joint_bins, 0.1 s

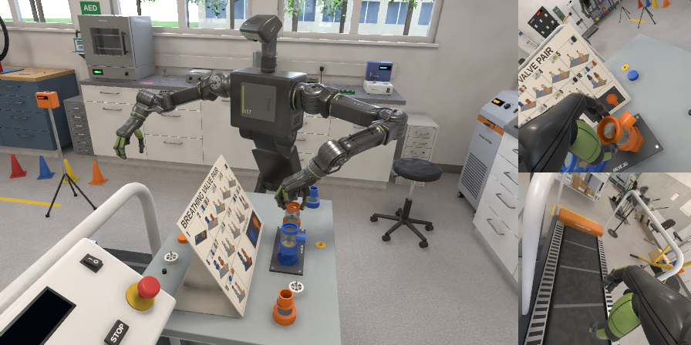R joints 21 68 -14 120 -128 78 -137, 454 -363 181, 1 3 -100, 99 -15 1, 64, tips 15 7 124, 24 86 126, 6 86 125, -10 41 66, -22 39 59. L joints 67 78 -77 105 112 -58 -54, 409 316 134, -1 1 -100, -35 94 1, 42, tips 15 -18 124, 24 -76 125, 6 -74 125, -10 -40 58, -21 -40 52. Torso joints 461. Base. Camera 1289 674 692, -79 -44 -43, -50 87 3

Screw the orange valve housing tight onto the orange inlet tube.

128 128 128 128 129 128 128 169 128 128 128 128 128 128 128 128 128 128 128 128 128 128 128 134 115 126 113 134 100 92 72 128 128 128 128 128 128 128 128 128 128 128 128 128 128 128 127 128 128 128
